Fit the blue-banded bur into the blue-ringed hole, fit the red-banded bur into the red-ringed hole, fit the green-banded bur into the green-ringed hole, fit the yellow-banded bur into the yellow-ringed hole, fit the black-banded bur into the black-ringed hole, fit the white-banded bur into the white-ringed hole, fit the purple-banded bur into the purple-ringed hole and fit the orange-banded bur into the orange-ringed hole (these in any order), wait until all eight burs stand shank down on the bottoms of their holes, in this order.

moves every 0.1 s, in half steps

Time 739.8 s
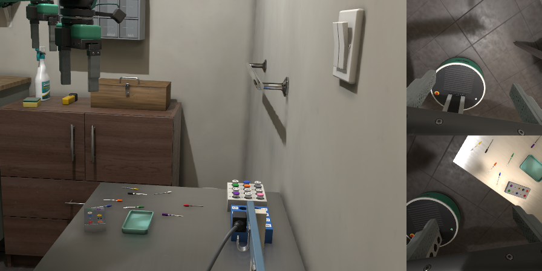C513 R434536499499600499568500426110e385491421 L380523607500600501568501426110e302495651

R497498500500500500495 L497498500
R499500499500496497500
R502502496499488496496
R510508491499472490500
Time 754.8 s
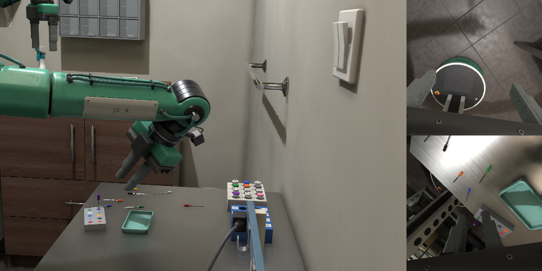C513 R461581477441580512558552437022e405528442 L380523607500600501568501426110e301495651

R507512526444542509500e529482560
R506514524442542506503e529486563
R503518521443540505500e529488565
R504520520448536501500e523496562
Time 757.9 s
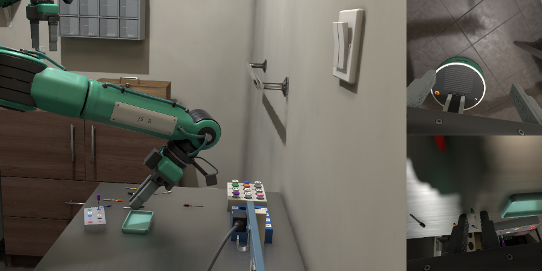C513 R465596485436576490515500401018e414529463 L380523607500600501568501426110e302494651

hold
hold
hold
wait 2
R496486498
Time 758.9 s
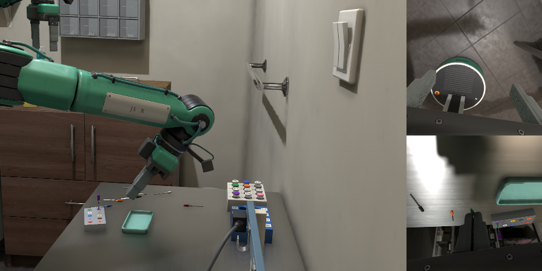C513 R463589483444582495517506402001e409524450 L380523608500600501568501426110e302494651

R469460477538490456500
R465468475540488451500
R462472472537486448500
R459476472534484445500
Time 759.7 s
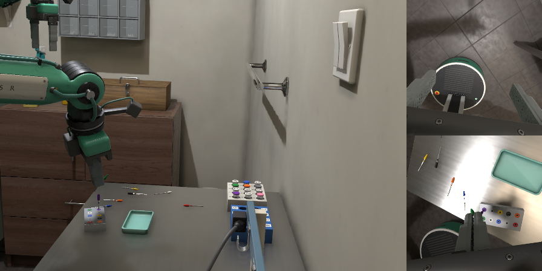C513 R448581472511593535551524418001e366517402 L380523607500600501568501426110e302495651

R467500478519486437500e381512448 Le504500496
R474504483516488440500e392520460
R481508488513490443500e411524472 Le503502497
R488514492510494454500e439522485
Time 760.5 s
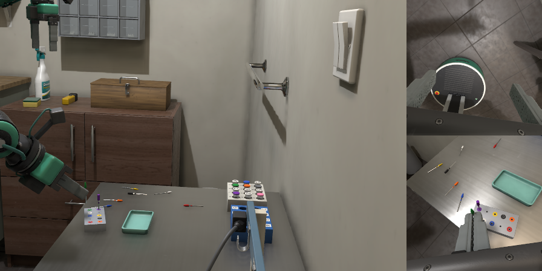C513 R443586469555567550567500426001e338523392 L380523607500600501568501426110e302495651

R499502501
hold
R497498500
hold
hold
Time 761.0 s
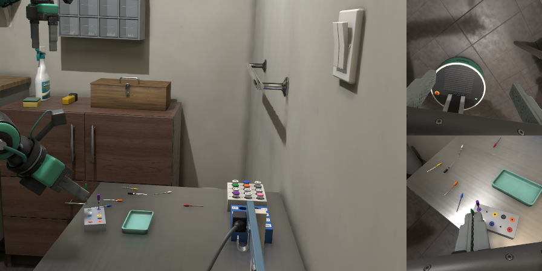C513 R443587469555567550567500426001e339523392 L380523607500600501568501426110e302495651

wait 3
R501502504499500501500
R504506507
R504510507500500503500
R500510506
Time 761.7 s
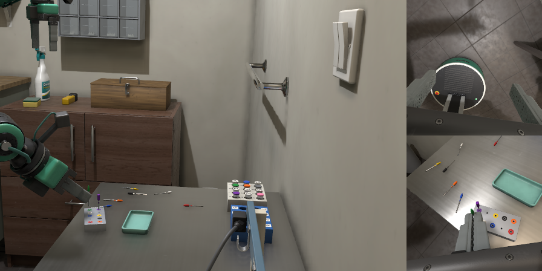C513 R444588470554568550567501426001e341523392 L380523607500600501568501426110e302495651

R497506503
R497502500
hold
R499500501
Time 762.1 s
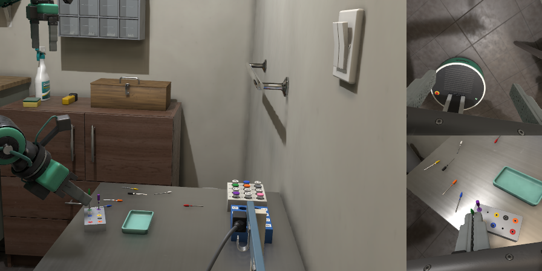C513 R444590470554568550567501426001e342523392 L380523607500600501568501426110e302495651

hold
R497500500
R497502500
R497502500
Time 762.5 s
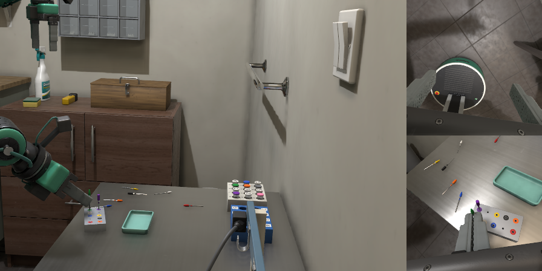C513 R444590470554568550567501426001e342523393 L380523607500600501568501426110e302495651

hold
hold
hold
hold
R497502500
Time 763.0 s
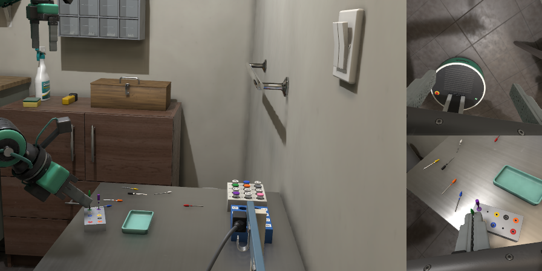C513 R444591470554568550567501426001e342523393 L380523607500600501568501426110e302495651

R497506500
R497506500
R497504500
R497504500
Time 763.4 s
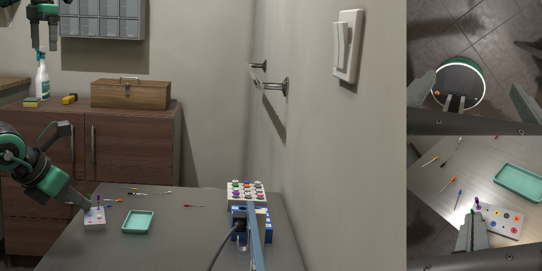C513 R444592470554568550567501426001e343523393 L380523607500600501568501426110e302495651

hold
R499500501
R499498501500500500514
R497498500500500500508
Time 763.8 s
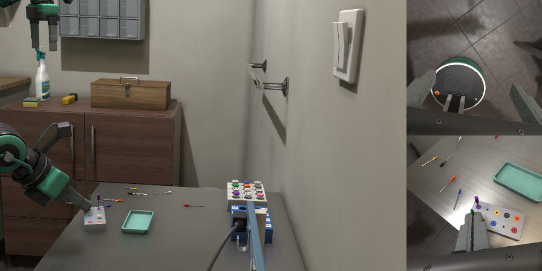C513 R444593470554568550567501426009e343522393 L380523607500600501568501426110e302495651

Re501510501
hold
R497496500
R492488494
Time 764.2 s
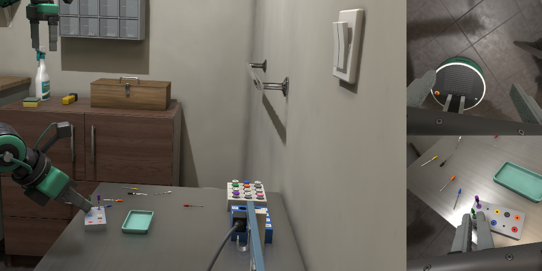C513 R444593470554568550567501426008e343524393 L380523607500600501568501426110e302495651

R485478489499500501500
R486464494495502507500
R496454504493502517500
R517458525484506536500
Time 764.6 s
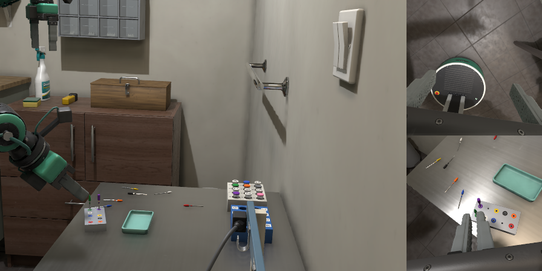C513 R442585469548574547566504425008e341521392 L380523607500600501568501426110e302495651

R538468546476510554500
R556478566471512558500
R562486573470514556506
R565494576469514552500
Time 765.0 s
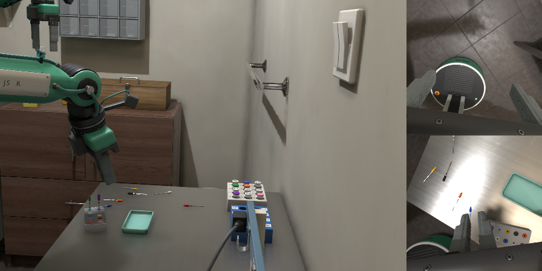C513 R453582480520594529557513419012e371517405 L380524607500600501568501426110e302495651

R565498579469514549506
R563506577469512546500
R561510572468512542504e626510661
R554516564468512539500e608504667
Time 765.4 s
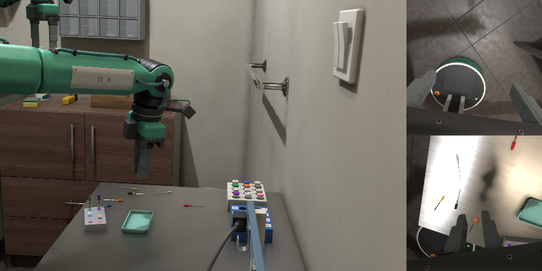C513 R468583497484599504544511411022e401519434 L380523608500600501568501426110e301494651

R546516555468512536503e582508668
R538518543471510531500e561516660
R528522534476506524504
R518522524482504516500
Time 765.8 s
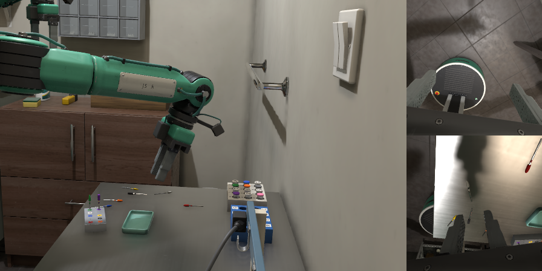C513 R476587505464593490537504407029e415521465 L380524608500600501568501426110e301494651

R512520516488502508500
R507518507494502502500
R501514501497500500500
R500506500
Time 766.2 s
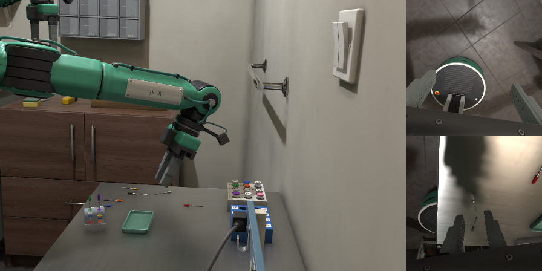C513 R478591508460591485536500407029e417524476 L380523607500600501568501426110e301494651

hold
R497498500
hold
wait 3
R496506498500500500489
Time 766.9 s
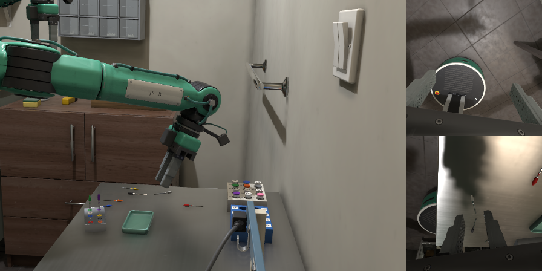C513 R478592508461591485536500407029e417525476 L380523607500600501568501426110e302494651

R496516498
R497520500
R497516500
R497510500
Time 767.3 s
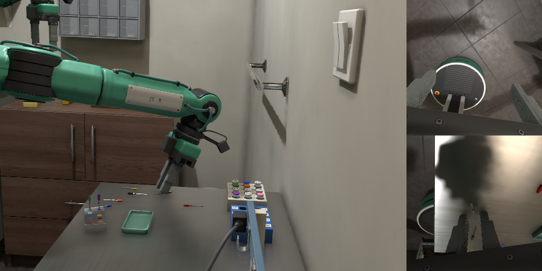C513 R478596507460591485536500407018e417527478 L380523607500600501568501426110e302494651

R497506500
hold
hold
R496500498
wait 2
R497498500
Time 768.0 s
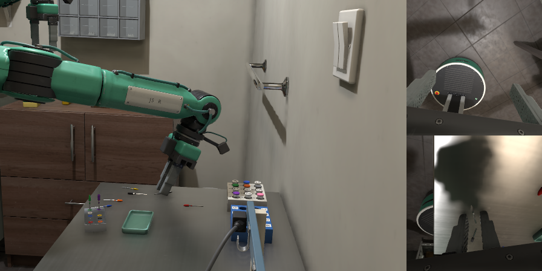C513 R479596507461591485536500407018e417527478 L380523607500600501568501426110e302494651

hold
hold
R497498500500500500482
hold
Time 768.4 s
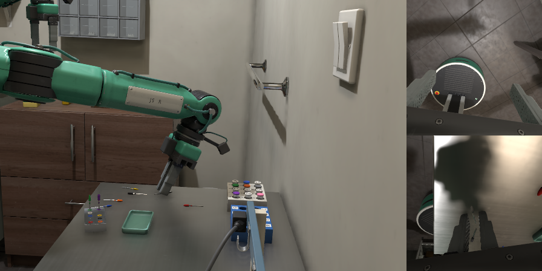C513 R479596507460590485536500407004e417527479 L380523607500600501568501426110e302494651

hold
hold
R494498500
hold
hold
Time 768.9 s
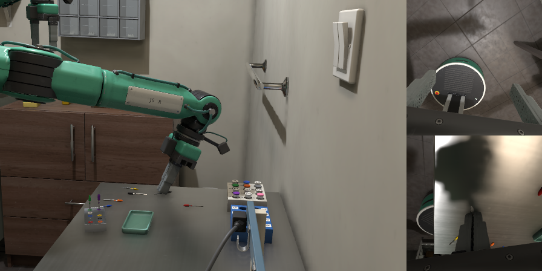C513 R479596507460591485536500407001e417527478 L380523607500600501568501426110e302494651

R495484497
R491468490500498500500
R479454470500486497500
R466450447502470496500
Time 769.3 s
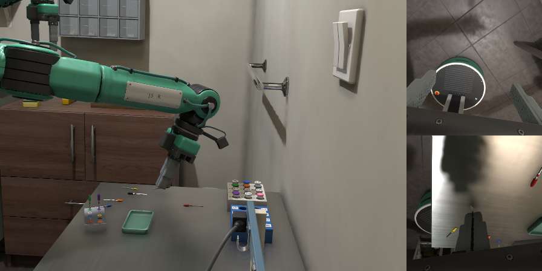C513 R477592505461591483540500408001e416525472 L380524608500600501568501426110e302494651

R455464425501458499500e476470401
R450486416500452500500
R452514422499452501500
R464530438499458501500
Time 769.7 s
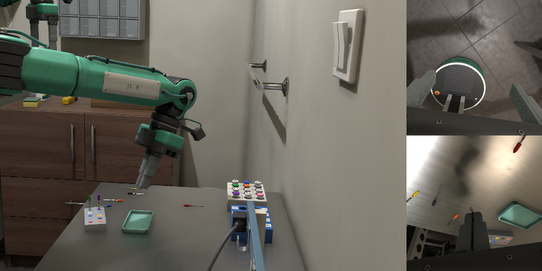C513 R467589489470591472567500426001e410520451 L380523607500600501568501426110e301494651

R479532465499476501500
R490526485499492501500
R495518497
R496510498
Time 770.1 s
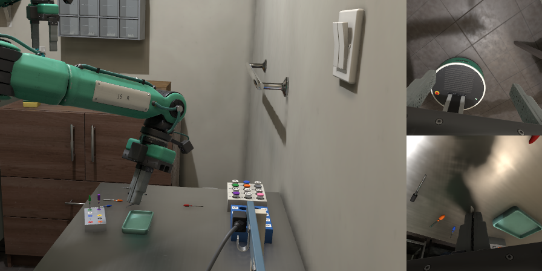C513 R465595484472591468575500434001e408522447 L380523608500600501568501426110e302494651

R497504500
R497502500
hold
hold
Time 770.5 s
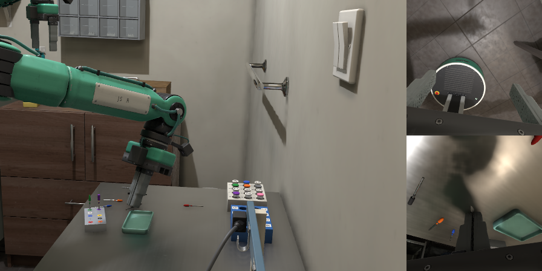C513 R465596484472591468575500433001e408522447 L380523607500600501568501426110e302494651

hold
R496498501500500500517
hold
hold
hold
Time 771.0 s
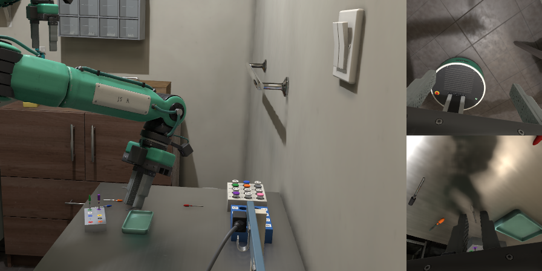C513 R465597484472591468575500433018e408522447 L380523607500600501568501426110e301494651

R497490500499500501500
R497478500496500504500
R497472500487500512500
R497476500472500525500
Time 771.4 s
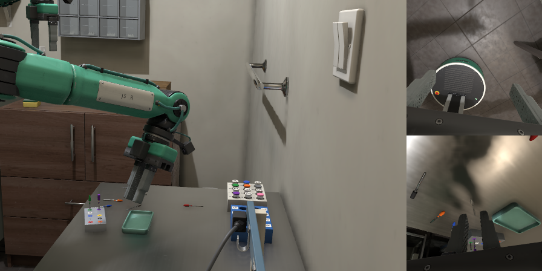C513 R465593484466586463575500433018e409522450 L380523607500600501568501426110e301494651

R499484501464500529505
R499492501470500524500
R496498498482500516504
R495498497491500508500e508502536
